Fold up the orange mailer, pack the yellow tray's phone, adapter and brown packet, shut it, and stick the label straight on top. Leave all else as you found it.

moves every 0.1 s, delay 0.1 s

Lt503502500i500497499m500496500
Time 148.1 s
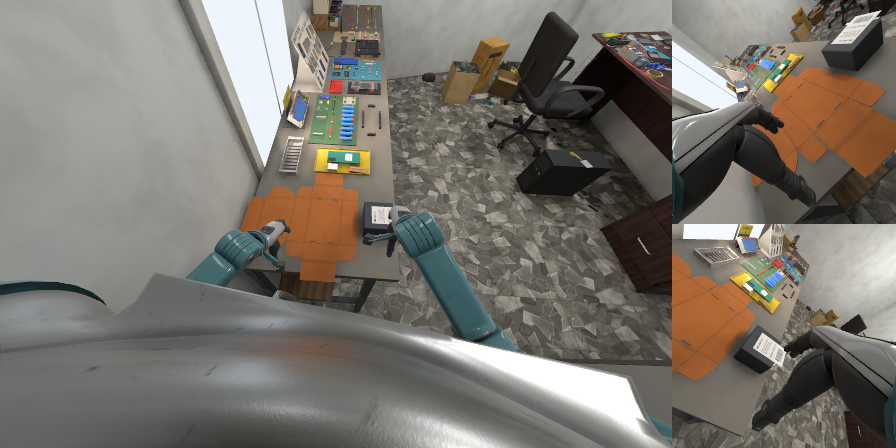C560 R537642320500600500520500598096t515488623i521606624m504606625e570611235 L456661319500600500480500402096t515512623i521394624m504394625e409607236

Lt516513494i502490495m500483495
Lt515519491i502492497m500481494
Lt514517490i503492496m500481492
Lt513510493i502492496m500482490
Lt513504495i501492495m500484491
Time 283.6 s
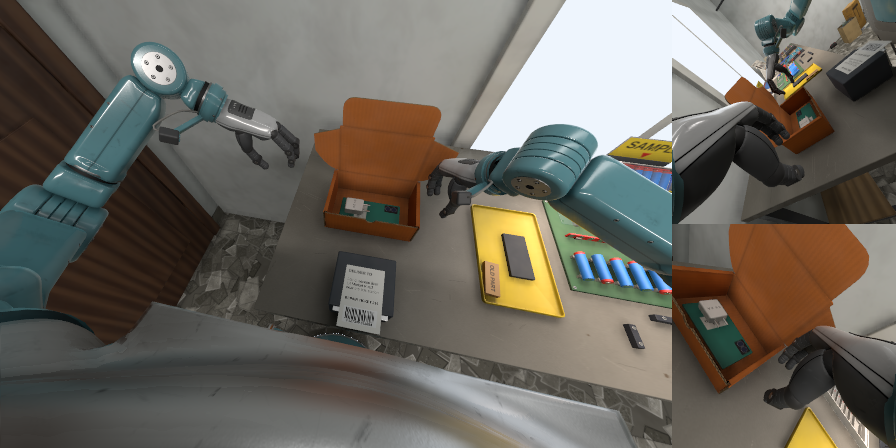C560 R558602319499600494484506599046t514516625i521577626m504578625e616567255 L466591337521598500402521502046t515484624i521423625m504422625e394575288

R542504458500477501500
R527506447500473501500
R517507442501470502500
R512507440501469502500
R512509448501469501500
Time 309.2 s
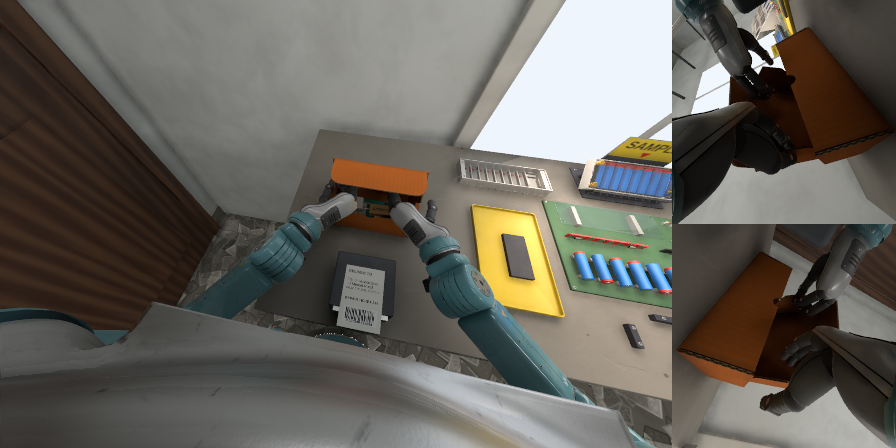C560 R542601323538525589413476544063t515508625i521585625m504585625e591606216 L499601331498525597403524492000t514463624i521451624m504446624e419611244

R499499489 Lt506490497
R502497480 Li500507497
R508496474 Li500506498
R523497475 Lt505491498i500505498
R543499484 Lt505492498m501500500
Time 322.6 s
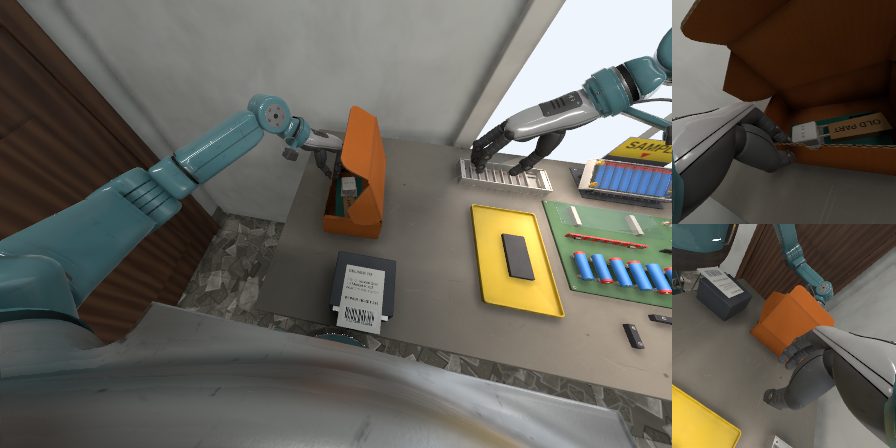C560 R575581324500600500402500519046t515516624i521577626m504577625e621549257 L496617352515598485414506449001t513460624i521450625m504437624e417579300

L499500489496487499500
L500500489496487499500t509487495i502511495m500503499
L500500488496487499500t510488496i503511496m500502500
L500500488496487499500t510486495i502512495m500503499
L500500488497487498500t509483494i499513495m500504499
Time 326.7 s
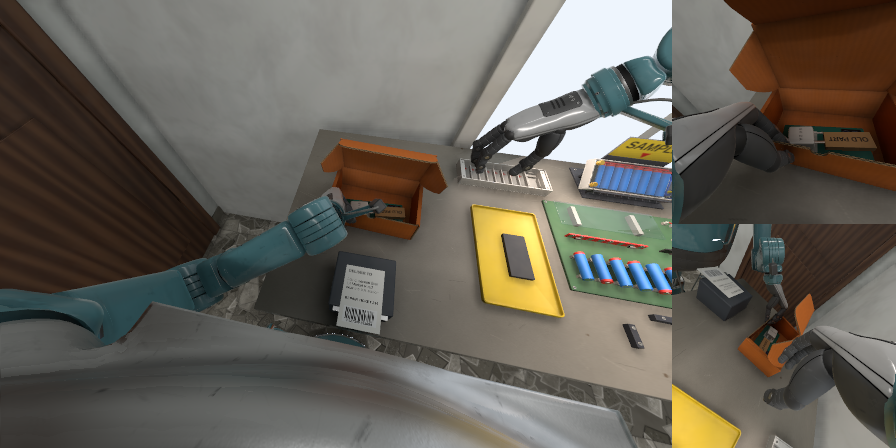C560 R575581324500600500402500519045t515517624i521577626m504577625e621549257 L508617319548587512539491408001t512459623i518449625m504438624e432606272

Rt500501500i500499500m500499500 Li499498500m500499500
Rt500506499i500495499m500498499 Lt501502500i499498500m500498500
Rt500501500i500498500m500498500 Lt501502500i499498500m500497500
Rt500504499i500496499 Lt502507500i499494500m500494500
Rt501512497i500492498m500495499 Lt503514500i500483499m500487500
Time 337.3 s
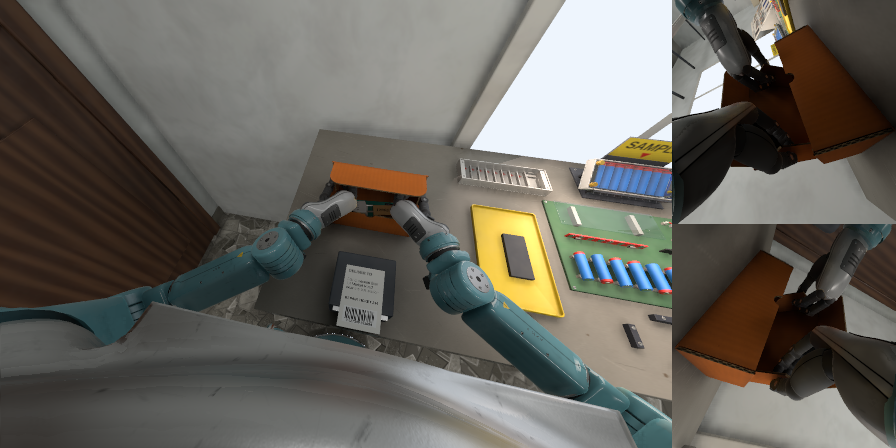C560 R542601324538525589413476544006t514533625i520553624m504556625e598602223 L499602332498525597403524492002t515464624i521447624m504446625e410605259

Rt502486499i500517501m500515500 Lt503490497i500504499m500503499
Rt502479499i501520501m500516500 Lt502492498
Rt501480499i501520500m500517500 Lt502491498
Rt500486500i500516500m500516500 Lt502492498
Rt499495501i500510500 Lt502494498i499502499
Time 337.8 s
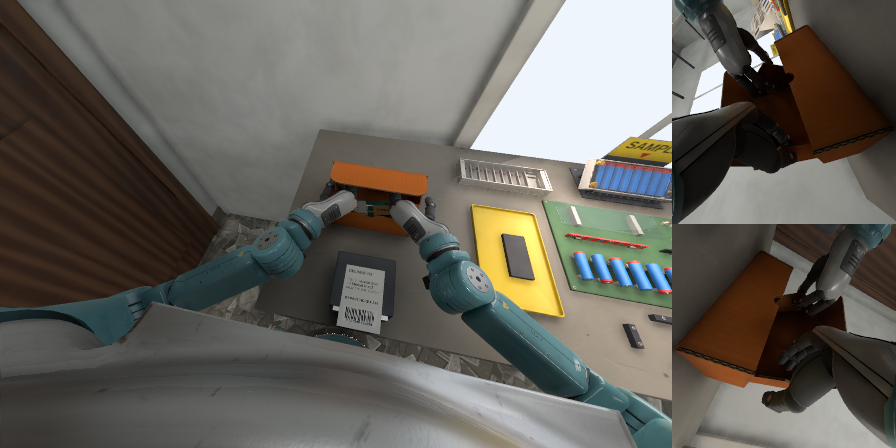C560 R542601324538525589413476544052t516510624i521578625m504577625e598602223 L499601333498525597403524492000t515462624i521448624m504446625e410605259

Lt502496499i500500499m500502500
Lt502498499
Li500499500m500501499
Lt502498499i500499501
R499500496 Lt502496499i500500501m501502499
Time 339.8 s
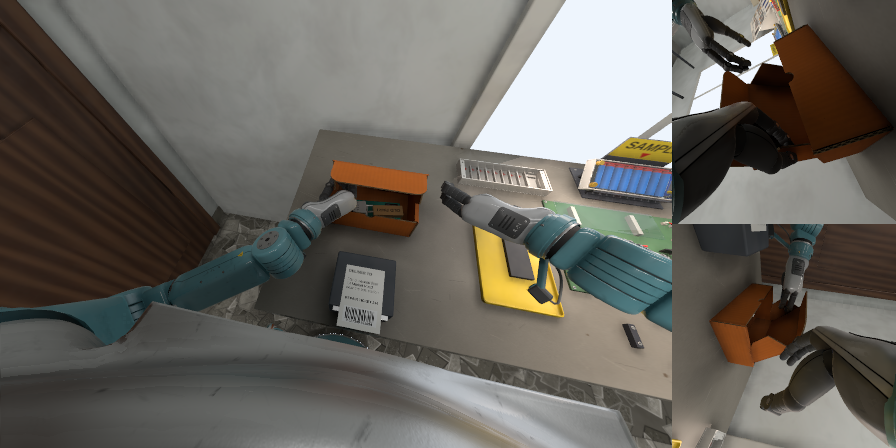C560 R563591313514558580406483529062t515508625i521585625m504585625e630559219 L499602333498525597403524491000t515462624i521448624m504446625e410605259

R503484508486492505500 Lt502491497i500504498
R502484508486492504500 Lt502493498i499502499m501504499
R495482509484496505500 Lt502495499i500501500m501503499
R485480511479506508500 Lt502496499i500501500
R478479513475515509500 Lt502497499i500501500m500502499
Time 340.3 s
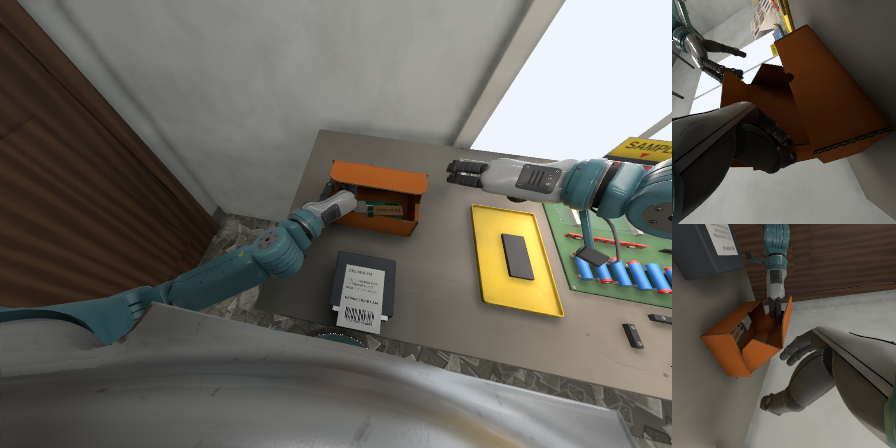C560 R562583317500578562405481524062t515508625i521585625m504585625e632550227 L499602333498525597403524492000t515462624i521448625m504446625e410605259

R476480513474520508500 Lt501497499i500499500
R476482513475522507500e481494553 Lt501498499
R476483513476523506500 Lm500501499
R471487512477524506500 Li500499500
R463493510479525506500 Lt501495499i500501500m500502499
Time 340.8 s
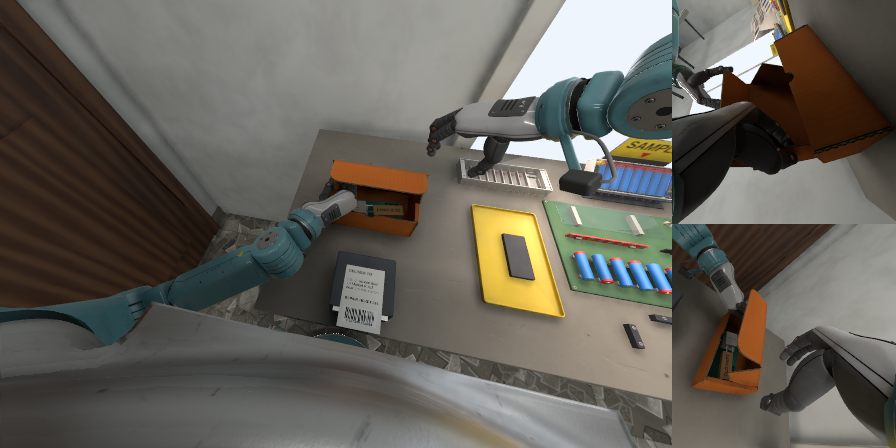C560 R549573322504598520424490564062t515508625i521585625m504585625e623548253 L499601333498525597403524491002t515463624i521447625m504446625e410605259

R456501507482526505500 Lt502491498i500503499m500503499
R450508506484526503500 Lt502489497i499505498m500504498
R452513505485525502500 Lt502491497
R458516504486521502500 Lt502494498i500502499
R472519501488514502500e472503518 Lt502495499i500501500m501503499
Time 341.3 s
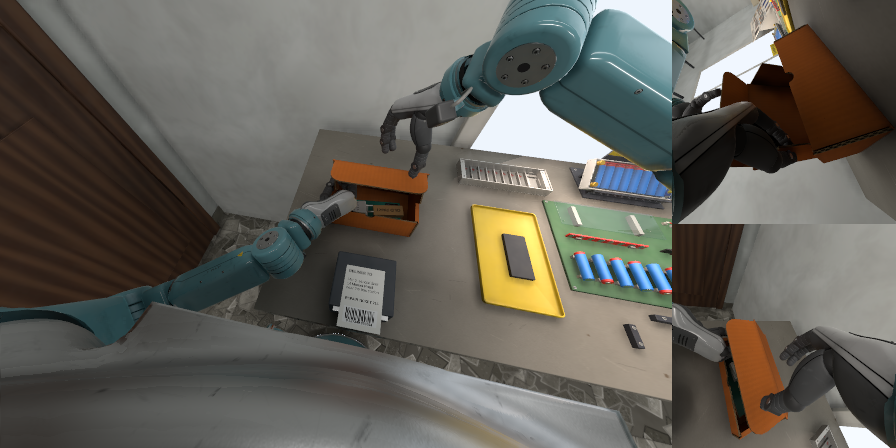C560 R526576324499599487460511591062t515508625i521585625m504585625e602546277 L499601333498525597403524491000t515462624i520448624m504446625e410605259

R487520499489507502500 Lt502496499
R497516499493502502500 Li500501500
Lt502497499i501500500
Lt501497499i500499500m500502499
Lt500498499
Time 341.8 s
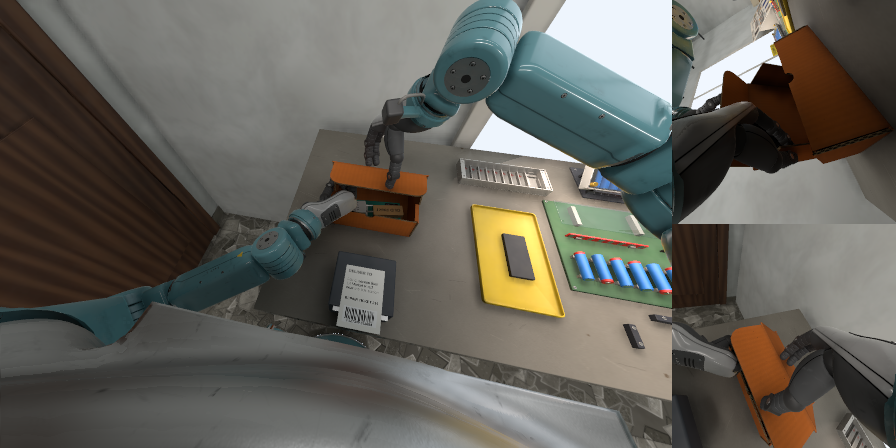C560 R520583324495597475468522592063t515508625i521586625m504585625e594548282 L499601332498525597403524492001t516463624i521448625m505446625e410605259

Lm500501500
R500501500 Lt500498500
Lt500499500
Lt501500500m500499500
Lt500501500i500499500m500498500
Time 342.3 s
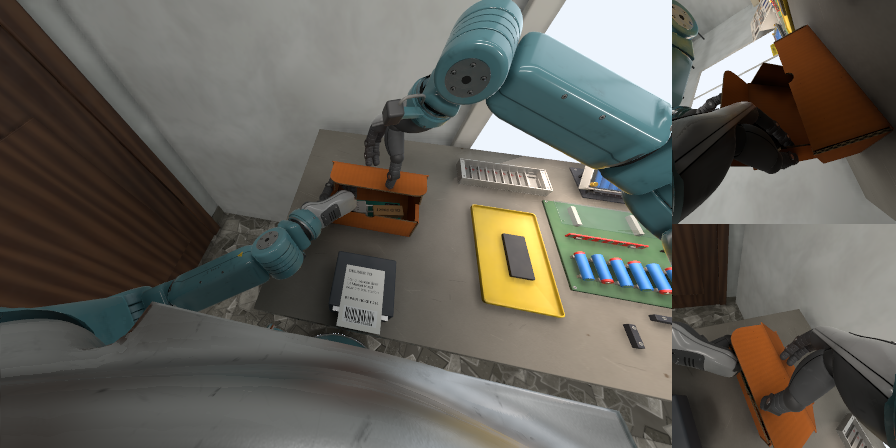C560 R520583324495597475468522592063t515508625i521586625m504585625e594548282 L499601332498525597403524491003t516464625i521447625m505446625e410605259

Lt500501500i500497500m500497500
Lt500502500i500497500m500497500
Lt500505499i500493500m500493500
Lt500510499i500488501m500488500
Ri501499500 Lt500515499i500485501m500486500
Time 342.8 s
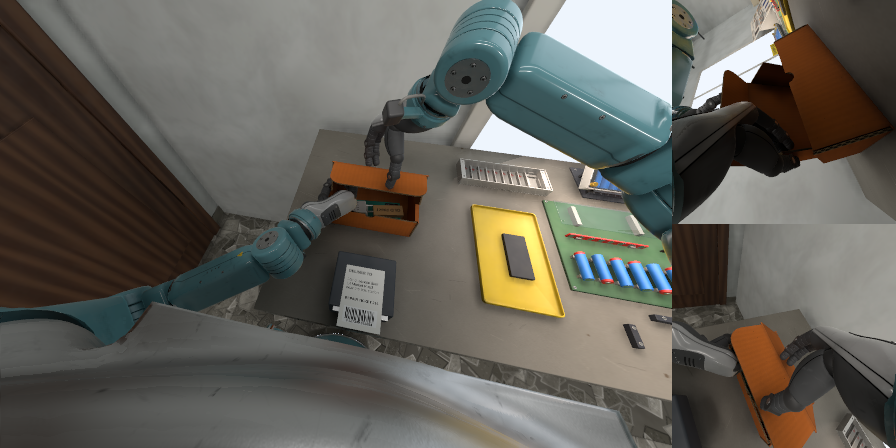C560 R520583324495597475468522592063t515508625i521586625m504585625e594548282 L499601333498525597403524491015t515470625i521442624m504440625e410605259

Lt500513499
Lt500505500
Ri500498500 Lt500498500i500498500
hold
Lt500497500
L499500499
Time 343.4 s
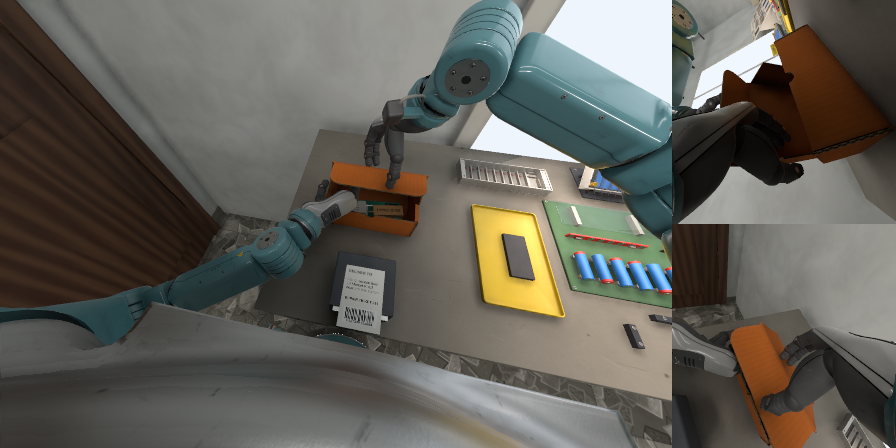C560 R520583324495597475468522592063t515508625i521585625m504585625e594548282 L499601333498525597403524491037t515480624i521428625m504428625e410605259

L498500492
L496499485
L494498479
L491499476e487496485
L481499475500501500500e476491482
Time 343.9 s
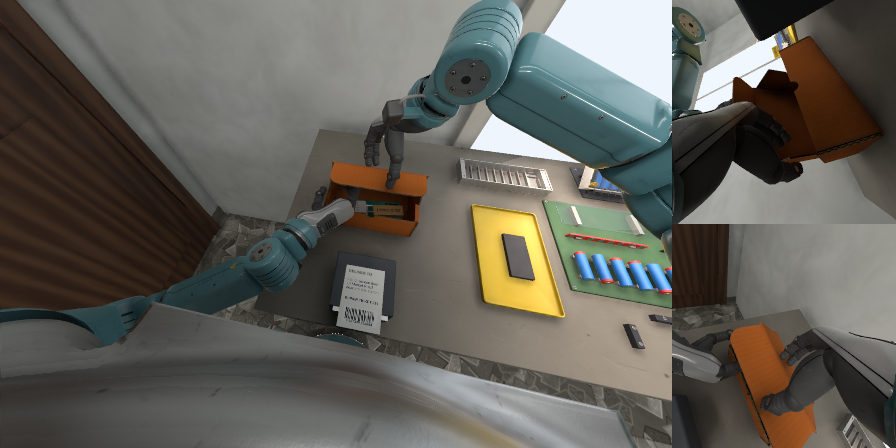C560 R520583324495597475468522592063t515508625i521585625m504585625e594548282 L497601326498525597403524492036t516479624i521428625m504428625e408605255

L469499479e466484479
L459499495e459475486
L456500514499501500500e458467500
L465499529491503501500e462461526
L477498535482505501500e469455547
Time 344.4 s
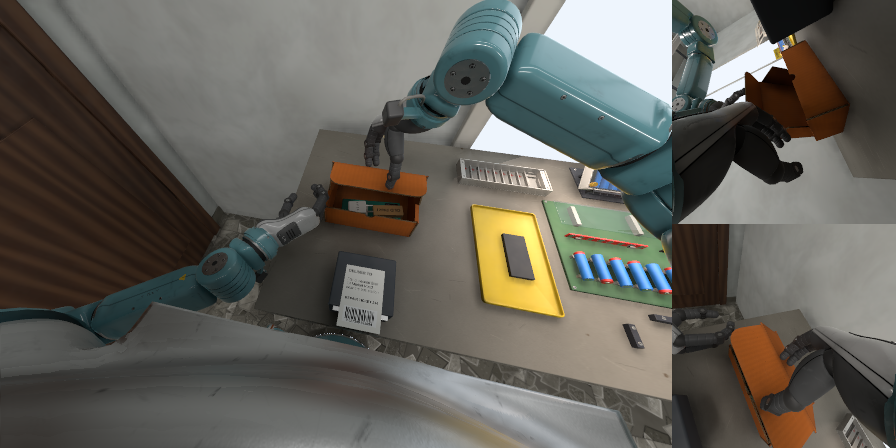C560 R520583324495597475468522592063t515508625i521585625m504585625e594548282 L479601323500528596403524493036t515479624i521428625m504428625e390595248

L489496534477507501500
L497496529475507502500
L501496527474507502500
L502496525475507501500
L502496525476507500500
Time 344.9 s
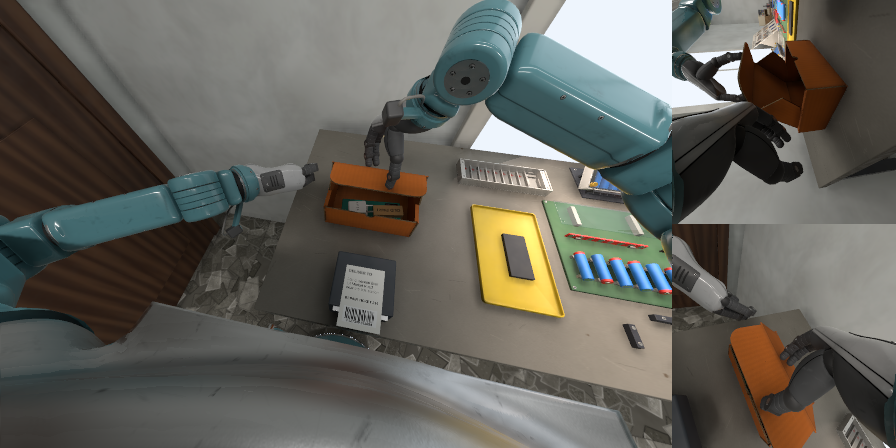C560 R520583324495597475468522592062t515508625i521585625m504585625e594548282 L476601339509564576402519496036t515479624i521428625m504428625e381572273

L503497525476507500500
L506497527476507501500
Ri499499500 L511498528476507501500
L521501530476507500500
L532506532475508500500
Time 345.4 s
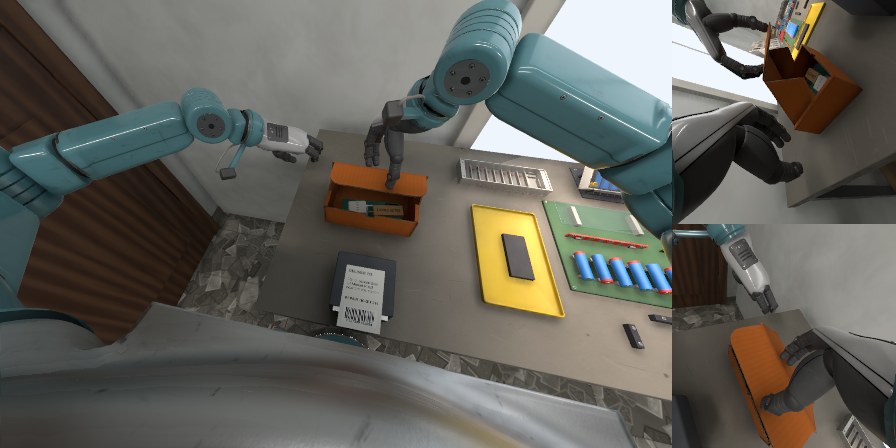C560 R520583324495597475468522592062t515508625i521585625m504585625e594548282 L479601352515590541401517500036t515479624i521428625m504428625e388560291

L536507531477507500500
L533507526480506501500
Ri501499501 L528507524483504501500
L531509515487503501500
Ri501499500 L540512500493502500500
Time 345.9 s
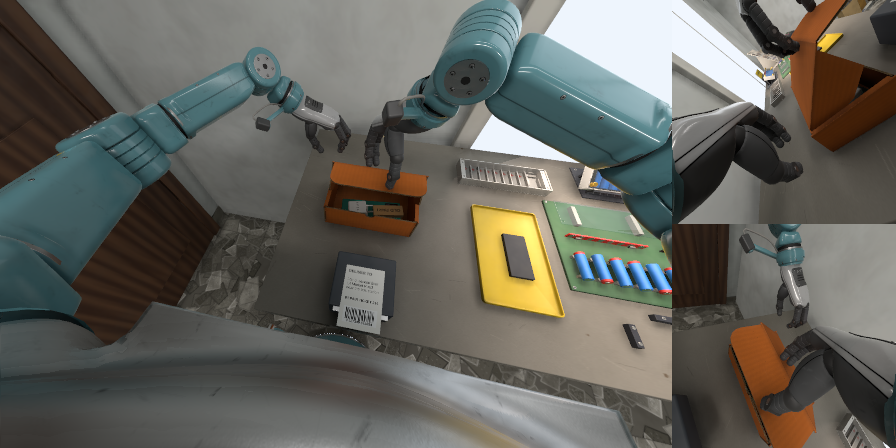C560 R520583324495597475468522592063t515508625i521585626m504585625e594548282 L496605365518598504402518506036t515479624i521428625m504428625e420561309

L545514488497500500500
L544514483
L535512482
L519509481e498505498
L505506484
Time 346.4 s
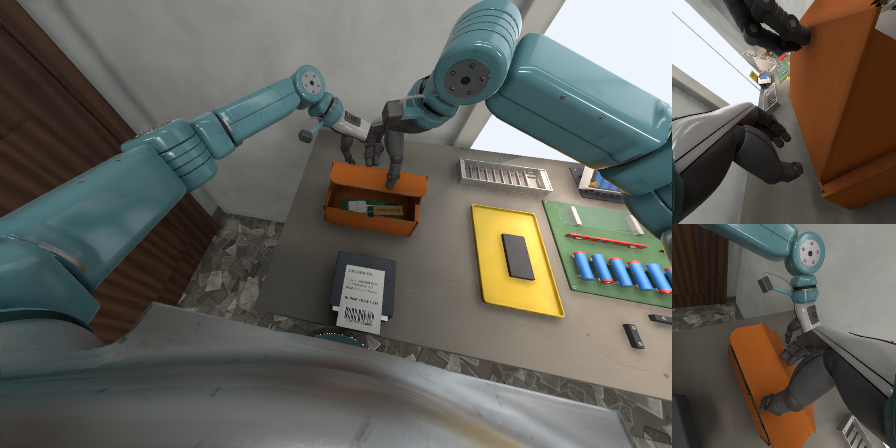C560 R520583324495597475468522592063t515508625i521585625m504585625e594548282 L517611358517598499402518506036t515479624i521428625m504428625e437564311

L499503491
L500501497500500500500
L500500500
hold
Ri500499500
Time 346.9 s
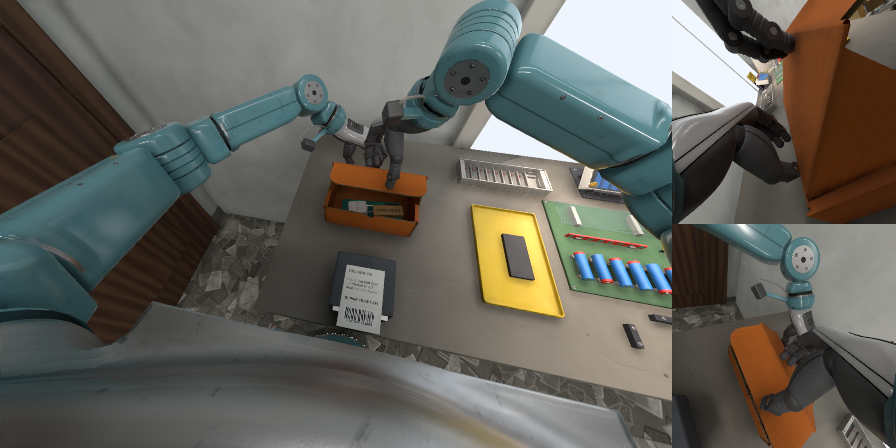C560 R520583324495597475468522592063t515508625i521585625m504585625e594548282 L517612354517598499402517506036t515479624i521428625m504428625e434565310

Ri500499500
R500502499502500499500i500499500 L502500500
R500505497509500498500i500499500 L507500499
R499507496513500497500i500500499 L511500498
R499506496513499497500i500500499 L512500497
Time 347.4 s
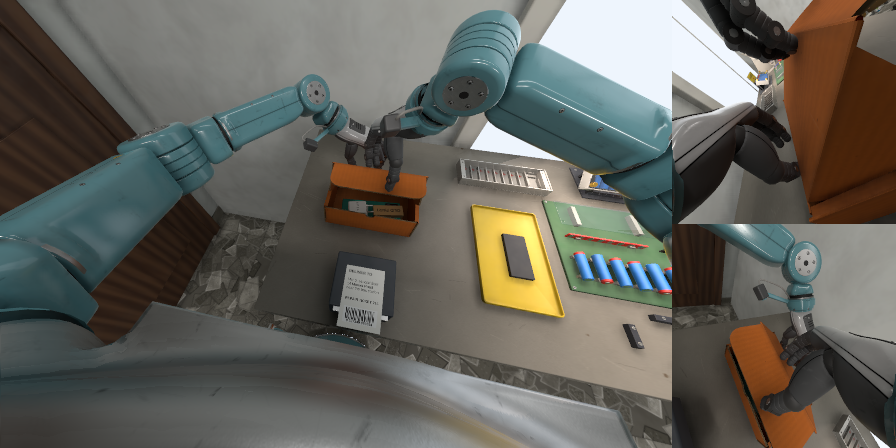C560 R520585324497599483469515594062t515508625i521585625m504585625e595549281 L519612354518598499402518506036t515479624i521428625m504428625e435565311

R499505497511500498500i500501500 L509500498
R500504498511500498500i500500501 L505500499
R500505498512500497500t501501500
R500507499515500497500
R500510501515500497500
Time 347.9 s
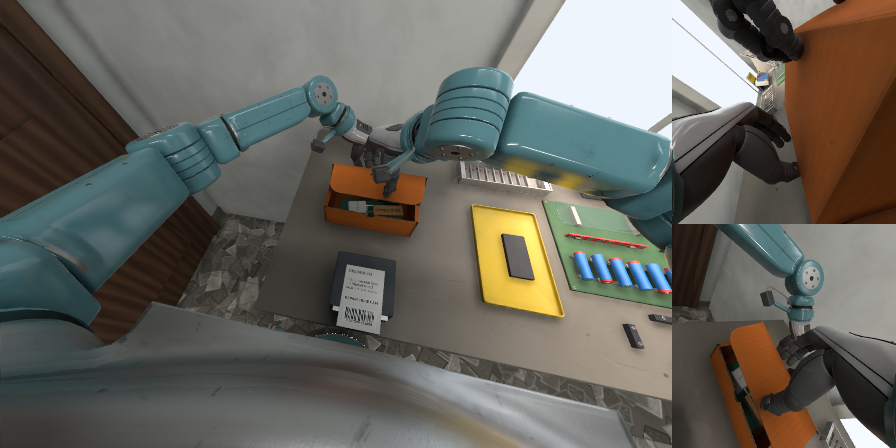C560 R520587323501600506469495595063t515508625i521586625m504585625e597551279 L522612354517598499402517506036t515479624i521428625m504428625e438565311

R501511504511500498500t500505500i500496500m500498500
R501512507506500498500t500507500i500495500
R502514508
R502516508t500507500i500496500m500498500
R502518508i500496500m500498500e501506498
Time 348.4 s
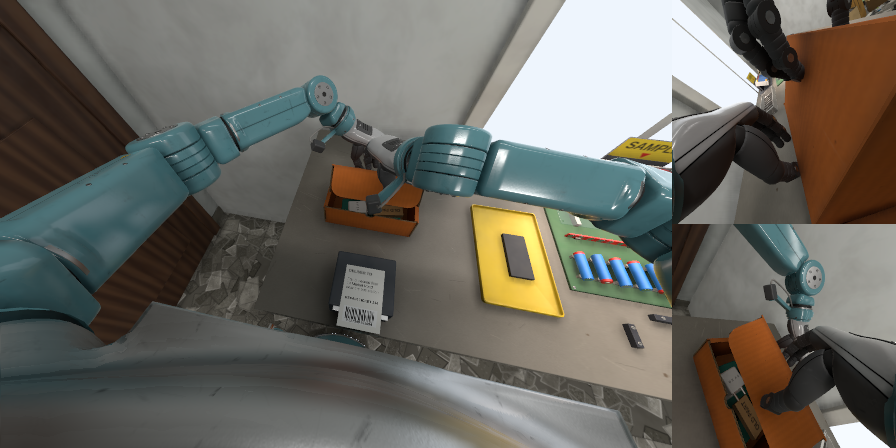C560 R520592326504598520468483593059t516509625i521584625m504584625e598556278 L522612354517598499402518506036t515479624i521428625m504428625e438565311

R502516506499500500500e501504498
R501510504t499504500i500498500
Rt499503500
R501504501t499502500i500499500m500501500
Ri501500500
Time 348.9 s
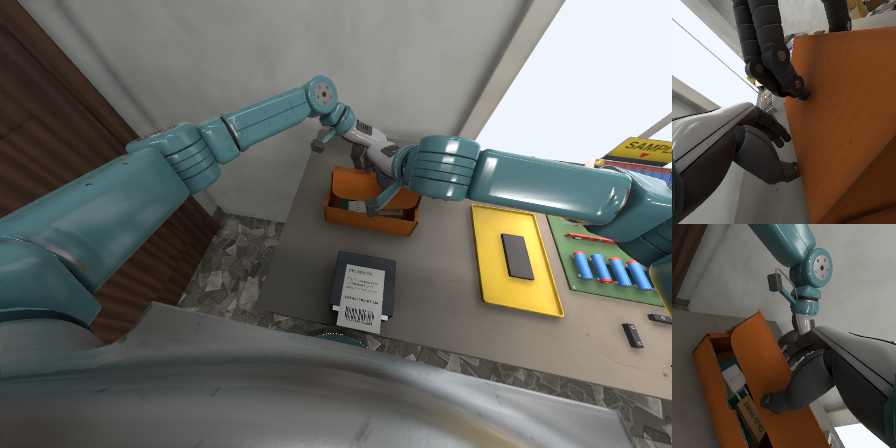C560 R521597328504598519468483593058t516509625i521583625m504582625e598558278 L522612354517598499402518506036t515479624i521428625m504428625e438565311

R501504501t499501499
R500509499505500498500
R499514496510500497500t499501500
R499515494509500498500
R499514494
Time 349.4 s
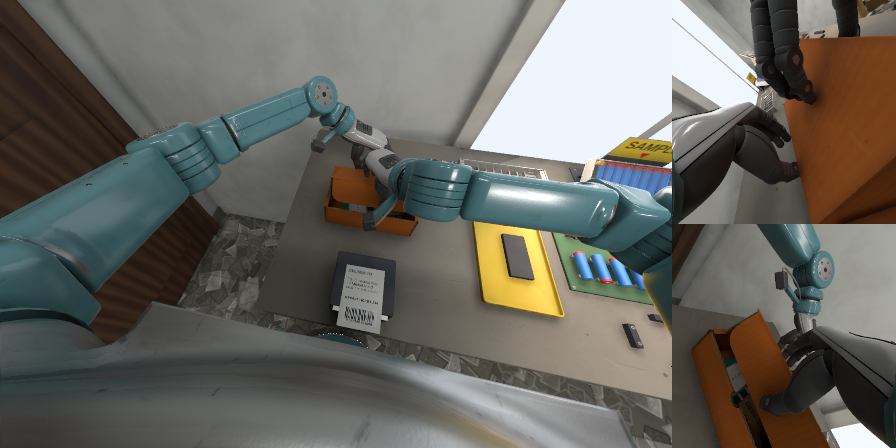C560 R520600327506596528468475591062t516507624i521584625m504583625e598560277 L522612354517598499402518506036t515479624i521428625m504428625e438565311

R500512496497499500500
R500510497492499501500i500499500m500501500
R500508498488500502500
R499508497486500502500
R499509497485500502500
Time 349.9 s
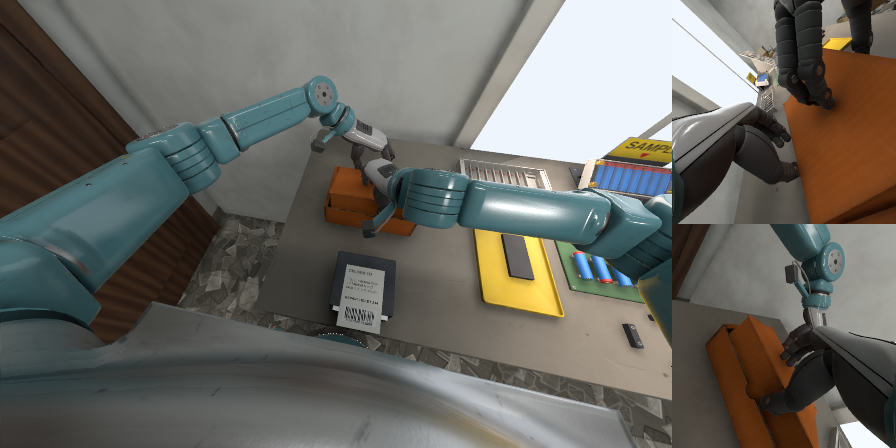C560 R520604324504598520468483593061t515508625i521586625m504583625e598563275 L522612354517598499402517506036t515479624i521428625m504428625e438565311

R499509498485500502500i501499501m500502501
R499507499487500502500t500499500e499494504
R500506500489500502500
R500506500492500502500i500498500m500501500
R500506500495500501500
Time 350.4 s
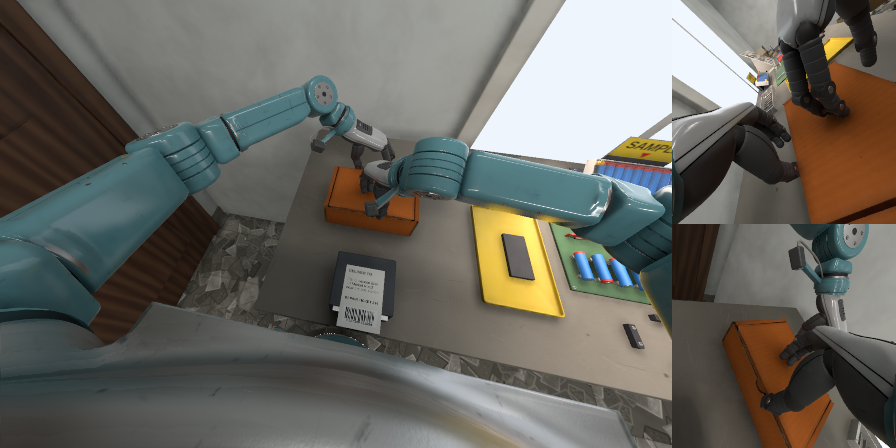C560 R520607323500600498469502595062t515509625i521586626m504585625e597560277 L522612353517598499402517506036t515479624i521428625m504428625e438565311

hold
hold
R500498499t500502500i500498500m501498501 L500492503t500499500i500502500m500502500
R500490498499500499500t500507500i500492500m501493501 L499484504t500496500i500505500m500505500
R500483499506505498500t500511500i500488500m500488500 L495476505500497501500i500505500
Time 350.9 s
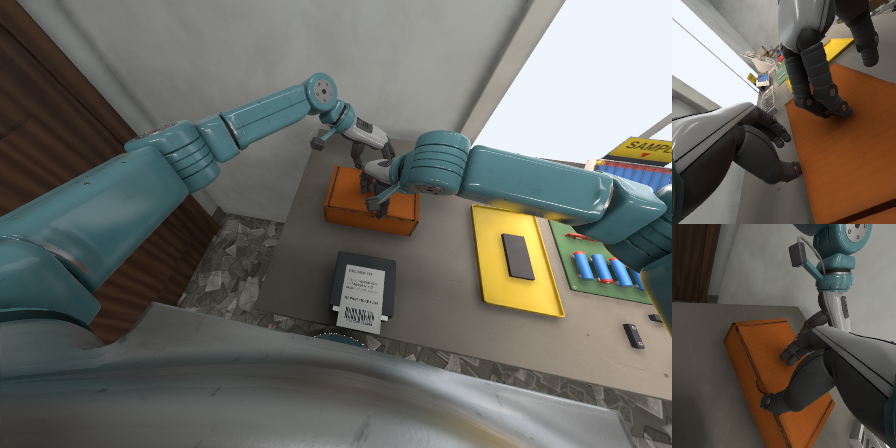C560 R520606322499600496469504595060t515509625i521584625m504584626e597560277 L522610354518598499402518506035t516479624i521429625m504429625e438564311

R501480498515510496500t500511500i500490500m500493500 L489473504500494502500t500496500i500505500m500505500
R500484497521514495500t500506499i500497499m500498499 L483476503499489503500t500497500i500505500m500505500
R500488496523515495500t500499500i500498500m500498500 L478482502499485504500t499497500i500505500m500505500e470485501
R499492496523515495500t500499500m500499500 L474488500499482505500t499497500i500505500m500505500e466485499
R499494497523516495500t501509498i500493499m500496499 L471492499498480505500t500496500i500506500m500505500e466486496
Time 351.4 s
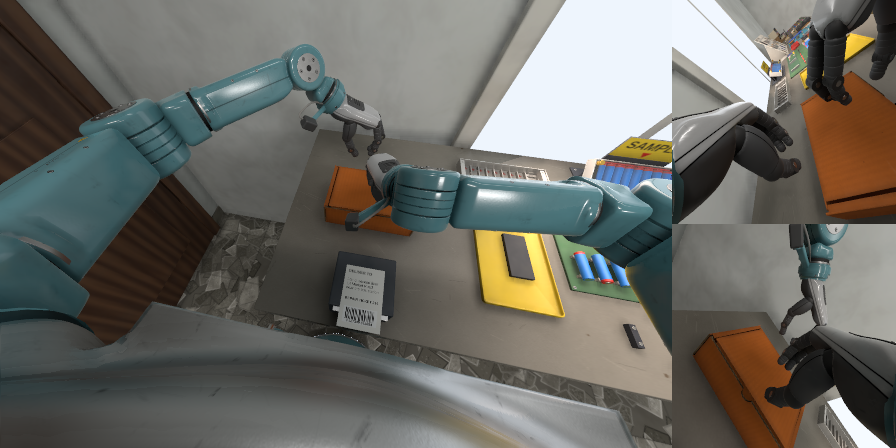C560 R520598322508596526488475596040t515519624i521574625m504575625e594560279 L514599356512599501402512488021t515473624i521437626m505437625e429558312

R499495497524516495500t500502500i500499500m500498500 L469495498498478505500t500496500i500506500m500505500
R496495497523514496500t500505499i500496499m500497499 L471496498498479505500t500496500i500506500m500505500
R486495497517506499500t499497501i500503501m500500501e474545488 L479497499499485504500t500496500i500506500m500505500
R489496500510503500500e480577461 L488498500499491502500t500496501i500506500m500505500
R508500501506507497500t500498501e484579447 L493498499499494502500t500496500m500505499
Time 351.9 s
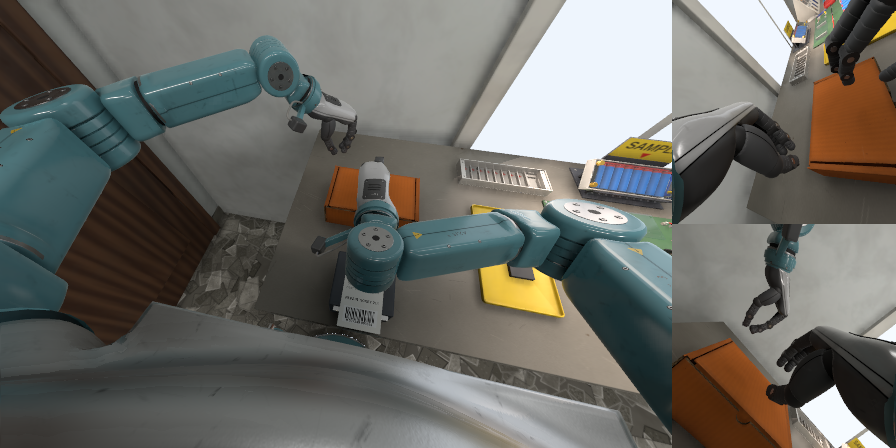C560 R517594322520581556505442582034t515523624i521571625m504572625e580571281 L500596355504600501410504456007t515468624i521446626m505445626e414552310

R515501501506508495500e488547462 L493498499499495502500t500495500m500504500
R508500500506506496500e493520482 L493499500500495501500t500494500
R502499500506504498500e494508493 L493500500499495501500t500495500
R500500500506504499500 L493500500499495502500t500494500
R500500500506504499500e494505496 L493499499500495502500t500495498i500503498m500502499
